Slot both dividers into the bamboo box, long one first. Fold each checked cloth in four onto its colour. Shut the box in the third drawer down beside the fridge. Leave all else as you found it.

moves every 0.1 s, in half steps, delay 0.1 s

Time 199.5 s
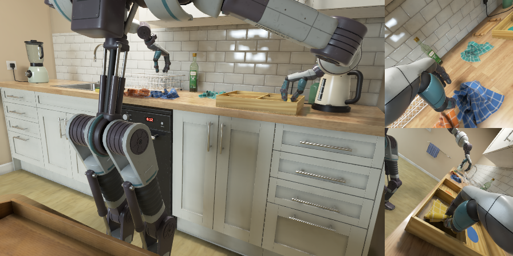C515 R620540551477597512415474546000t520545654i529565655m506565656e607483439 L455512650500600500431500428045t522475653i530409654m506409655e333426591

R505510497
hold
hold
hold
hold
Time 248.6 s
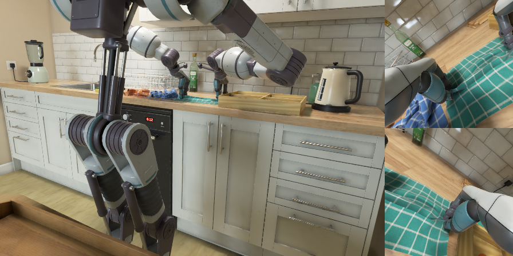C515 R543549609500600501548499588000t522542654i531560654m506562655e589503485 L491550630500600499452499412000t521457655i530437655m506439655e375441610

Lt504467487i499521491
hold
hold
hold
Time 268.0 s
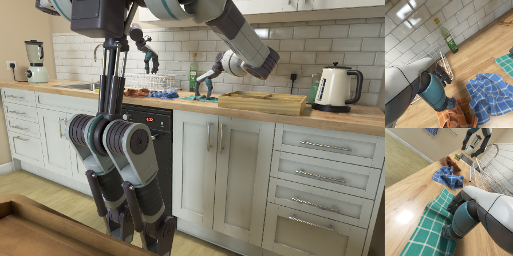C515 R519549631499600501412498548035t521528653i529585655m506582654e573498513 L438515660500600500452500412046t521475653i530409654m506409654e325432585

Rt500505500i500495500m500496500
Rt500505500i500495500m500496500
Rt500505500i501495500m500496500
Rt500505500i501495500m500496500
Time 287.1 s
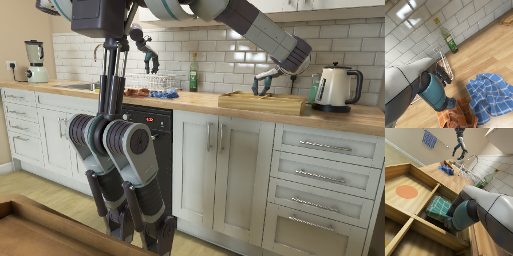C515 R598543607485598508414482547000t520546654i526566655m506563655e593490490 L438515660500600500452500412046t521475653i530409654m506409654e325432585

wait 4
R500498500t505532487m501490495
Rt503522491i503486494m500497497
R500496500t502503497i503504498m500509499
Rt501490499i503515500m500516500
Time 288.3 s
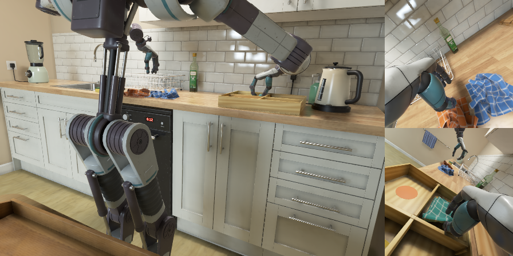C515 R598542607485598508414483547029t521534653i530584655m506582655e593490490 L438515660500600500452500412046t521475653i530409654m506409654e325432585

R502496499m500499500
R502494499i500499500m500499500
R502490499
R502484499
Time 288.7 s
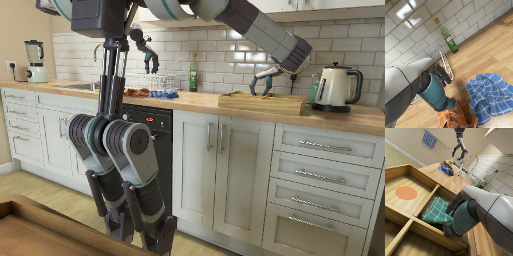C515 R598541607485598508414483547028t521534653i530583655m506582655e594490490 L438515660500600500452500412046t521475653i530409654m506409654e325432585

R504480498
R505476497
R504472498499500498500
R500466500498500496500
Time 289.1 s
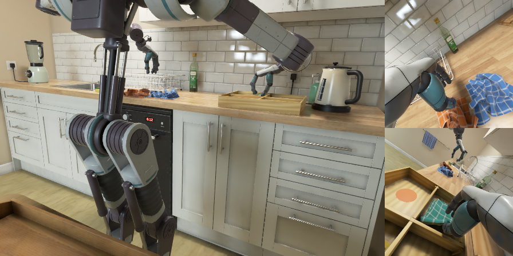C515 R599537606485598508414483547028t521534653i530583655m506582655e595488489 L438515660500600500452500412046t521475653i530409654m506409654e325432585

R492458502495500491500
R486448503493500486500
R479440504489498483500e513460504
R479442504490500485500e513458507
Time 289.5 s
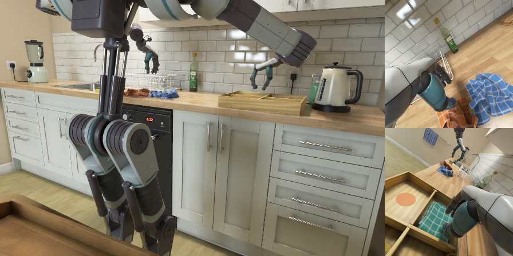C515 R598528606491599505413490548028t521534653i530583655m506582655e597484489 L438515660500600500452500412046t521475653i530409654m506409654e325432585

R487464502495500489500e505476506
Re502494504
R500502500
hold
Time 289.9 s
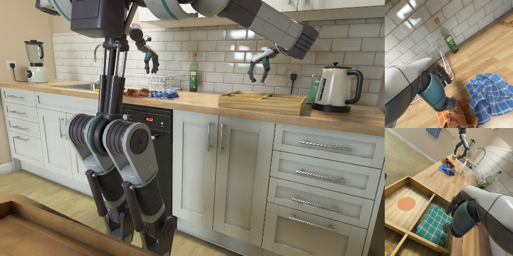C515 R595519607500600501412500548028t521534653i530583655m506582655e598478490 L437515660500600500452500412046t521475653i530409654m506409654e325432585

hold
hold
hold
R498500501
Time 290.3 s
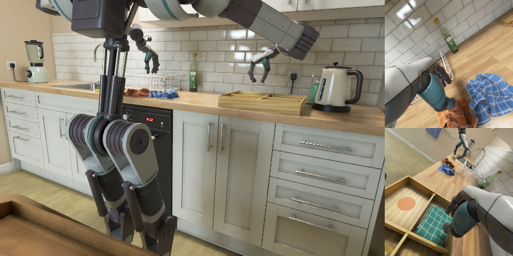C515 R595520607500600501412499548028t521534653i530583655m506582655e598479490 L438515660500600500452500412046t521475653i530409654m506409654e325432585

hold
R500500500
hold
hold
R489500501500504500500t500503501i500495500m500496500
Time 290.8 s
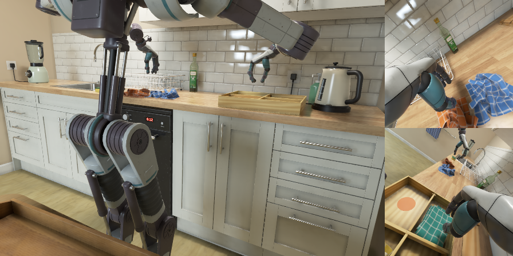C515 R595520607500600501412499548028t521534653i530583655m506582655e598479490 L438515660500600500452500412046t521475653i530409654m506409654e325432585

R475500504500508500500t500504501i500494500m500494500
R452498507500514500500t500505500i500494500m500494500
R435498509500520500500t500502499i500498499m500499499
R424498510500522500500t500507498i500495499m500498499
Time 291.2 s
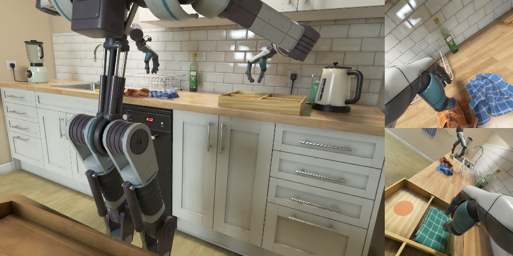C515 R590520607500600500415499553019t521537654i530577655m506577655e599480488 L438515660500600500452500412046t521475653i530409654m506409654e325432585

R422498511500524500500t500501500i500499500m500499500
R420498511501524502500t500501500i500499500m500499500e503508485
R420500511501524502500t501508498i499495498m500497499
R422500511500524500500t502516495i499489496m500494498
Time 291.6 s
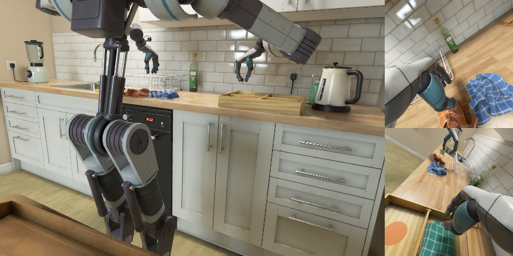C515 R573519610500600500426500567014t521540653i530574654m506575654e599483485 L438515660500600500452500412046t521475653i530409654m506409654e325432585

R420498510502524499500t501513496i500492497m500495498
R420498510503524501500t499493502i500506502m500502501
R420498511501524502500
R420500511500524500500t499491503
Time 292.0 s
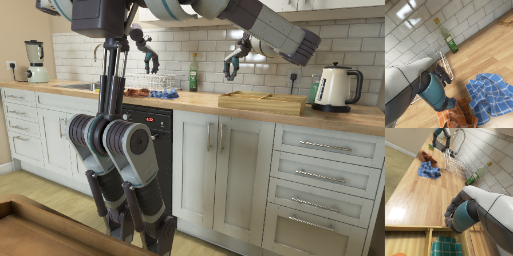C515 R553519612500600500442500581004t522547651i530571653m506572653e597485486 L438515660500600500452500412046t521475653i530409654m506409654e325432585

R420502511502524499500
R420502511503524501500e486508521
R420504511503524501500
R420506511502522499500
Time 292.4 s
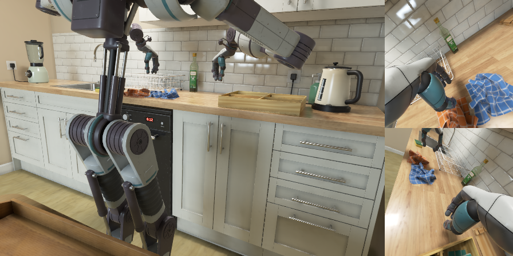C515 R538519614500600500455500590013t521541653i529575654m506574654e595487489 L438515660500600500452500412046t521475653i530409654m506409654e325432585

R420512511500522500500 L500502500
R423512512500524500500
R423514512502524499500
R421516513502522499500
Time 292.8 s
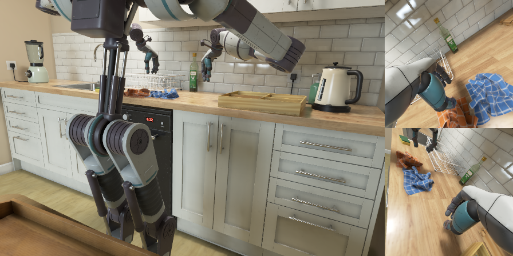C515 R521521617500600500472500596013t521541653i529575654m506574654e589491497 L438515660500600500452500412046t521475653i530409654m506409654e325432585

R421516513502522499500
R423516512502522499500e457524544
R423518512502522499500e453524544
R421520513502522499500e447526545
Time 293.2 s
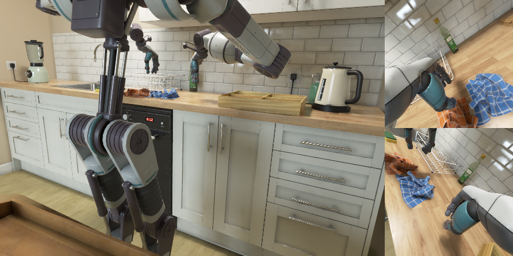C515 R505524619500600501489499599013t521541653i529575654m506574654e580497506 L438515660500600500452500412046t521475653i530409654m506409654e325432585

R421520513504522498500e442526545
R423520512502522499500e438526545
R423520512502522499500e435524544
R423520512502520499500
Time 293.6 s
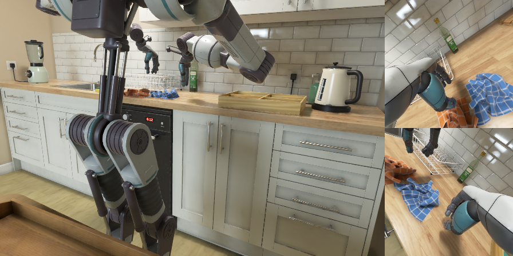C515 R486529623500600502508498600013t521541653i529575654m506574654e564504518 L438515660500600500452500412046t521475653i530409654m506409654e325432585

R428528512501518497500
R446542514501514497500
R464550514502506499500
R480546510
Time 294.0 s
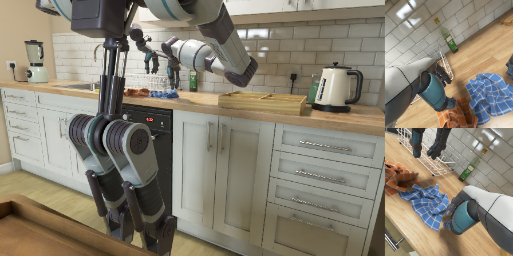C515 R473535625501600503520497598013t521541653i529575654m506574654e554508523 L438515660500600500452500412046t521475653i530409654m506409654e325432585

R489530505e491508500
R496514502
hold
R500502500
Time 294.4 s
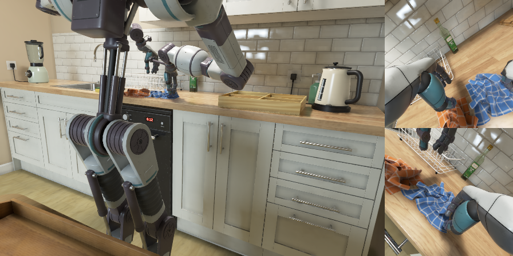C515 R470542627501600503520497598013t521541653i529575654m506574654e551511523 L438515660500600500452500412046t521475653i530409654m506409654e325432585

hold
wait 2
R503500501
hold
hold
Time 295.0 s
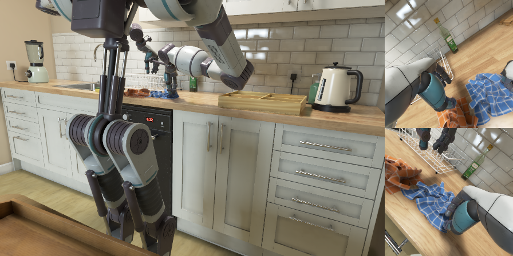C515 R470542627501600503520496598013t521541653i529575654m506574654e551511523 L438515660500600500452500412046t521475653i530409654m506409654e325432585

hold
R500504500
R500510500
R501518502
R501522502
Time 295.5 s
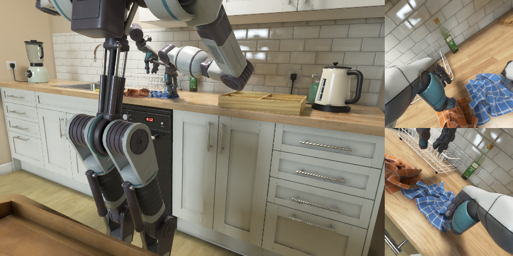C515 R470544627501600503520497598013t521541653i529575654m506574654e551511523 L438515660500600500452500412046t521475653i530409654m506409654e325432585

R499526503
R499526503
R501520502
R501512502
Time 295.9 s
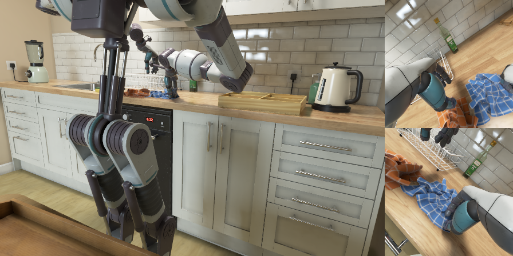C515 R470549628501600503520497598013t521541653i529575654m506574654e550513522 L438515660500600500452500412046t521475653i530409654m506409654e325432585

R500508500
hold
R501508502
hold
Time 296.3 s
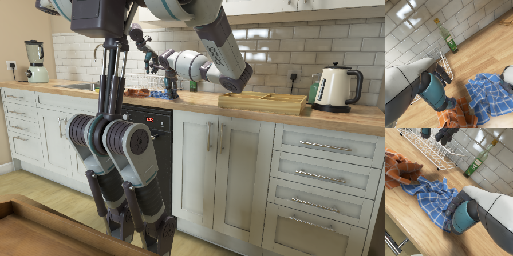C515 R470549627501600503520497598012t521542653i529575654m506574654e550513521 L438515660500600500452500412046t521475653i530409654m506409654e325432585

Rt501497500i500502500m500502500
R502508504t501493500i500505500m500506500
R503508505t501488500i500509500m500509500
R503508505t501484500i500511500m500511500
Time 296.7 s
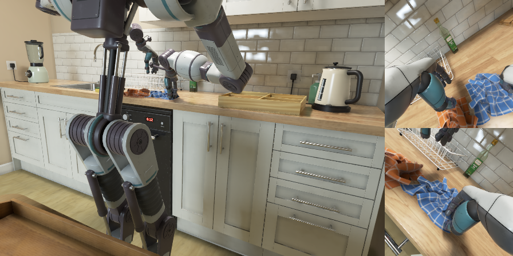C515 R470549628500600503520497598016t521540653i529577654m506577654e549513522 L438515660500600500452500412046t521475653i530409654m506409654e325432586

R501508506t501480500i500511500m500511500
R500506504t501476501i500512501m500512501
R500506504t501479501
R502506504t501484501m500505500
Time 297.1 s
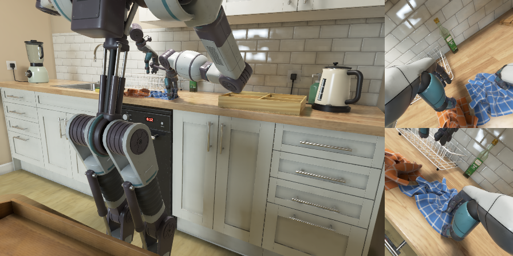C515 R471549629500600503520497598051t522521652i529592655m506592655e549513522 L438515660500600500452500412046t521475653i530409654m506409654e325432586

R503508505
R503508505t500494501i501501500
R500508504t500499500i500498499
R500508504t500512500i500493499m500497500
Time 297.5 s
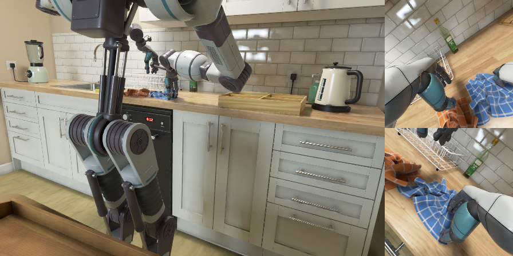C515 R471549630500600503520497598062t522512653i530594655m506595654e549513523 L438515660500600500452500412046t521475653i530409654m506409654e325432585

R501508506t501523498i500488498m500494499
R503508505t502533496i500484497m500491498e503496501
R503508505m500492498
R502506508t500510499i500494500m500494500
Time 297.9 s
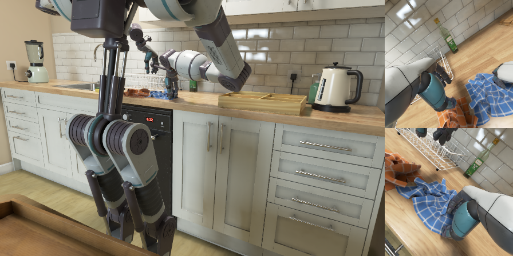C515 R471549631500600502520498598034t522531651i530582653m506589653e549512524 L438515660500600500452500412046t521475653i530409654m506409654e325432585

R501504506500500500500t499498501i500499501m500496501
R499504503498500501500t499494502i500501501
R500506500497500499500t499494502i500502501m500498501
R500506500497500499500t499494502
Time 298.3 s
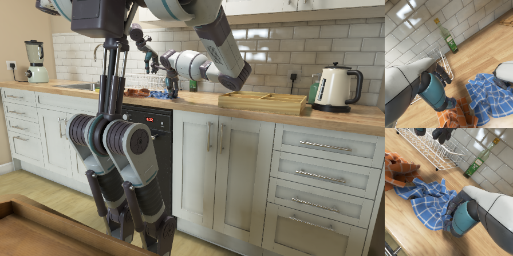C515 R471550633500600502520498598018t522540650i530576652m506583653e548512524 L438514660500600500452500412046t521475653i530409654m506409654e325432585

Ri500502501
Ri500501501m500499500
Rt500495501i500501501
Rt500497501i500500501m500499500
Rt501506499i500495499m500496499
Rt502517496i500489497m500493498
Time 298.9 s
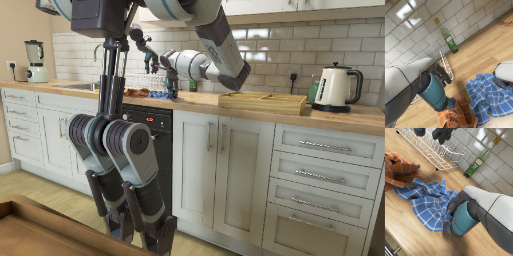C515 R471549633501600502520498598022t522537652i530576654m506581654e548511524 L438515660500600500452500412046t521475653i530409654m506409654e325432585

Rt502523493i500485495m500491497
Ri500488496m500493498
Rt501513496i500490497m500494499
Rt501514495i499489496
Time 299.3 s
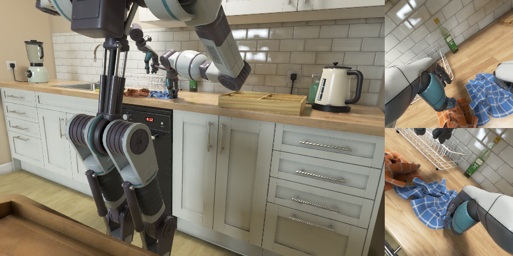C515 R472550633501600501520498598002t523549649i530568652m506573652e548511524 L438515660500600500452500412046t521475653i530409654m506409654e325432585

Rt501515495i499488496m500495499
Rt501516494i499487495m500494498
Ri500486495
Rt502517494m501494498
Ri500485495
R500508500t502518494
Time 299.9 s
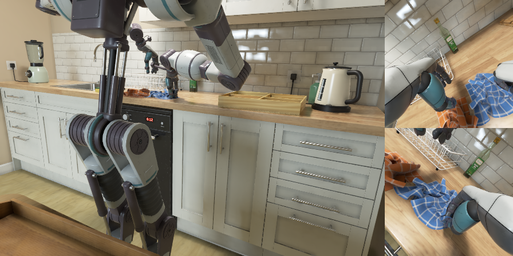C515 R472550632501600502520498598000t523548650i530568653m506570652e548511524 L438515660500600500452500412046t521475653i530409654m506409654e325432585

Rt502519493m500494498
Ri499485494m500494498
R500506500t502520492
R501502497i499484494m500494498
R504494495
R507480492t502521492m500493497
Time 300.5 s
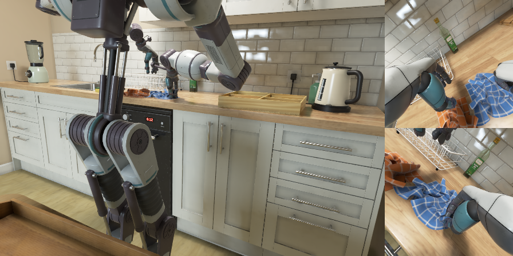C515 R472549632501600501520499598000t523548651i530567654m506569653e548511524 L438515660500600500452500412046t521475653i530409654m506409654e325432585

R510466488t502522492i499484493
R512462487i499483493
R517468485498502501500
R527480482498504501500t502523491m500493497e526492489
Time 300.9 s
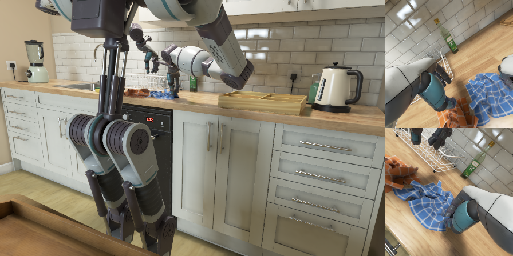C515 R474542630501600501520498598000t522548651i529567654m506568653e551510524 L438514660500600500452500412046t521475653i530409654m506409654e325432585

R535488480498506501500e529494483
R538494478498508501500i500482493e528498479
R540494477500508500500m501493497
R537496476499508498500
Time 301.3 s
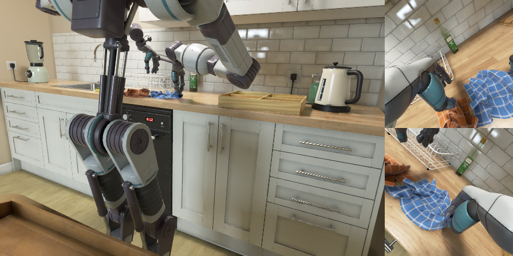C515 R482540625500600501525499597000t522547652i529567654m505568653e557509520 L438514660500600500452500412046t521475653i530409654m506409654e325432585

R537496476497508499500m501493497
R536496477498506501500t503524491
R533498481498506501500i500482492
R523498488m500492497
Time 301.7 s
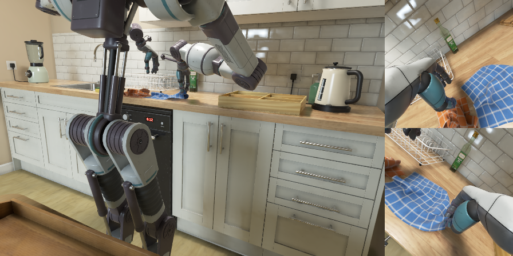C515 R490539620500600501530499595000t522547652i528567654m506568653e562509515 L438515660500600500452500412046t521475653i530409654m506409654e325432585

R514500493499502498500
R505502497499502498500t503525490i502481492
hold
Rm501492496
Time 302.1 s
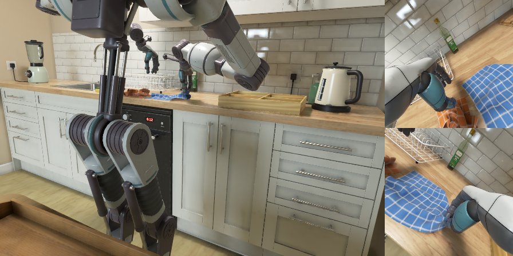C515 R492538619500600500532500595000t522547652i530567654m505567654e564510513 L438515660500600500452500412046t521475653i530409654m506409654e325432585

R500500500
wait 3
L499508494t500498500i500501501m500502500
L502516486t500496499i500501500m500501500
L502528472t500493499i500503500m500502500
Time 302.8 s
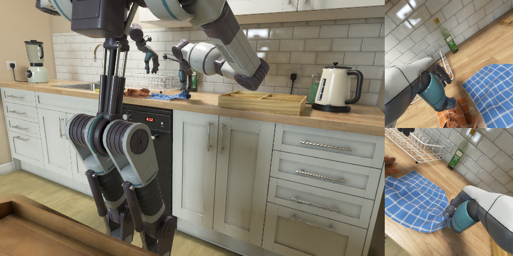C515 R492538619500600500532500595000t523547652i532566654m505567654e564510513 L438516659500600500452500412044t521474653i530409655m506410654e325432585

L502536461t499500500i500501500m500501500
L502546452t500502500
L503548449
L503550449
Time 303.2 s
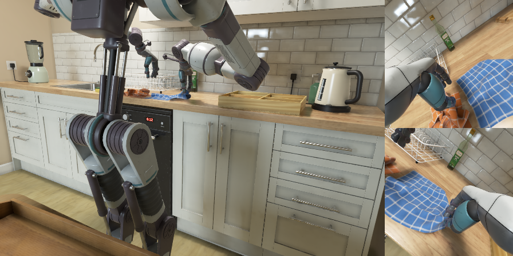C515 R492538619500600500532500595000t523547652i532566654m505567654e564510513 L438522652500600500452500412041t521472653i530411655m506411654e323435584

L504550451m500499500
L504554451e501512502
L504556455e505512504
L501556468e507516505
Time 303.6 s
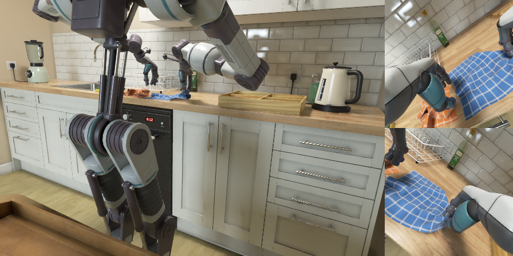C515 R492538619500600500532500595000t523547652i532566654m505567654e564510513 L439534641500600500452500412042t521473653i530411655m506411654e323438584

L501554479e508516507
L501542488
L498530492500500500500
L499510498
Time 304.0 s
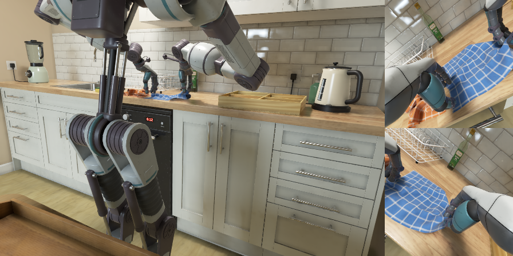C515 R492539619500600500532500595000t523547652i532566654m505567654e564510513 L439545635500600499452499412042t521473653i530411655m506410654e324442586

hold
hold
hold
hold
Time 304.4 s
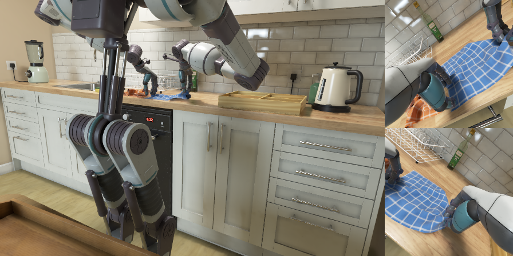C515 R492538619500600500532500595000t523547652i532566654m505567654e564510513 L439546635500600500452500412042t521473653i530411655m506410654e324442586

L500504496
L500508491
L499510489
L498508492
L500510496
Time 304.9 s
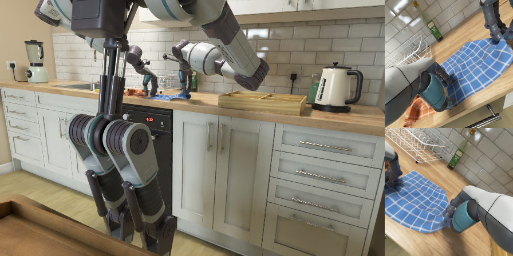C515 R492538619500600500532500595000t523547652i532566654m505567654e564510513 L439547634500600500452500412042t521473653i530411655m506410654e324443585

L502512499
L504512503
R500500500 L504508507
L505506509
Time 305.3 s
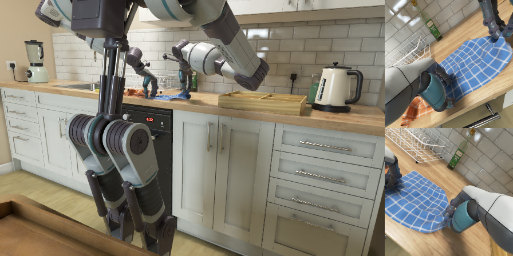C515 R492538619500600500532500595000t523547652i532566654m505567654e564510513 L439550633500600500452500412042t521473653i530411655m506410654e325444586

L504506507
L502512504
L501516502
hold
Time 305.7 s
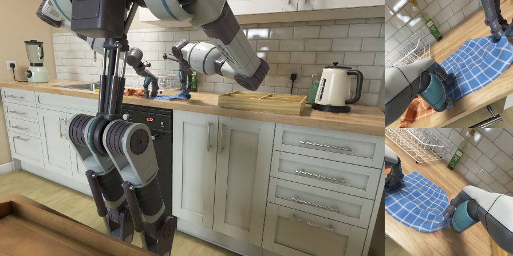C515 R492538619500600500532500595000t523547652i532566654m505567654e564510513 L440550635501600500452501412041t521473653i530412654m506412654e326444587

hold
Lt500500501i500497501
Lm500498502
Lt500499500i500500501m500500501
Lt501496500i500504500m500504501
